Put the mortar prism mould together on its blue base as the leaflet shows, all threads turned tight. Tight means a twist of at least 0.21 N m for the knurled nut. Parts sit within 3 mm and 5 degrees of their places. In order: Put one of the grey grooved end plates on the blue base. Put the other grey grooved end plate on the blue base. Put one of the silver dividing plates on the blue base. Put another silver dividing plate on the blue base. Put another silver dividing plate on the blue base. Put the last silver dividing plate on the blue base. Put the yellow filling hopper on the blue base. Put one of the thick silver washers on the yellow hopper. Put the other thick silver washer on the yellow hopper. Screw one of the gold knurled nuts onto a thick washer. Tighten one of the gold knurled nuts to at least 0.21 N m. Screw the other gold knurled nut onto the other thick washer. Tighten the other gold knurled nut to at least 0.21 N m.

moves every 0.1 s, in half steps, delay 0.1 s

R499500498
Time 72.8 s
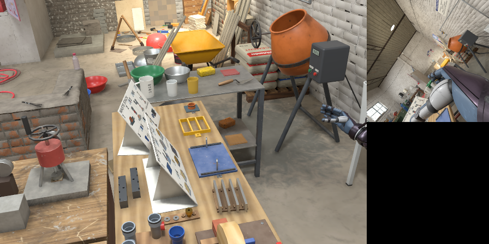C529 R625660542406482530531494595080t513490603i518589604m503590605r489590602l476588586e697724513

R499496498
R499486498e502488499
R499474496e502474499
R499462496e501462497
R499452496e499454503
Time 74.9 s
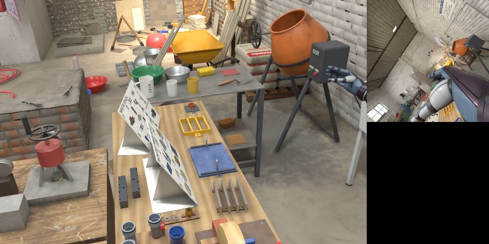C529 R625620542406482530531495595080t513490603i518589604m503590605r489590602l476588586e697684514

hold
hold
hold
hold
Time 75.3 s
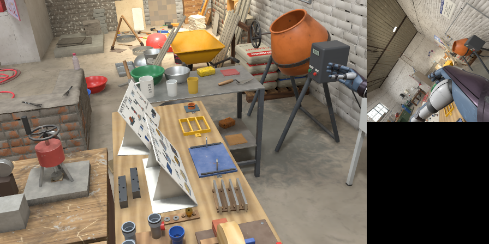C529 R625618542406482530531495595080t513490603i518589604m503590605r489590602l476588586e697682513

hold
E499500
E484506
E455516
E421528
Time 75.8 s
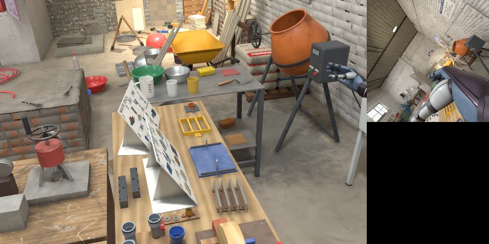C529 R625617542406482530531495595080t513490603i518589604m503590605r489590602l476588586e697682513

E393537
E381541
E389538
E416529
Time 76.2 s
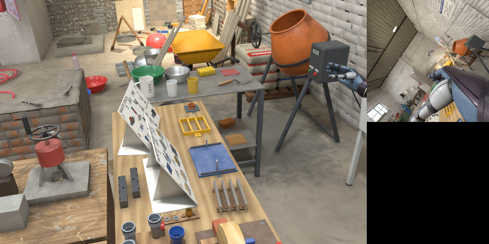C529 R625617542406482530531495595080t513490603i518589604m503590605r489590602l476588586e697682513

hold
hold
hold
hold
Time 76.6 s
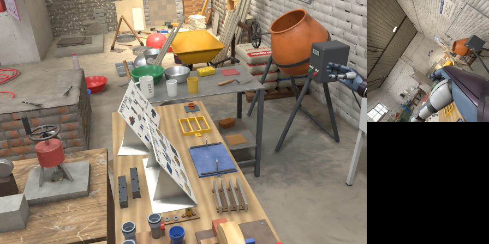C529 R625617542406482530531495595080t513490603i518589604m503590605r489590602l476588586e697682513

hold
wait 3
B501497503
B501493507
B502489511
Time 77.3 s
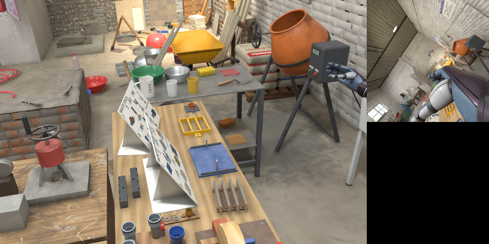C529 R624617542406482529531494595080t513490603i518589604m503590605r489590602l476588586e697682513

B502485514
B504481518
B504477522
B505474526
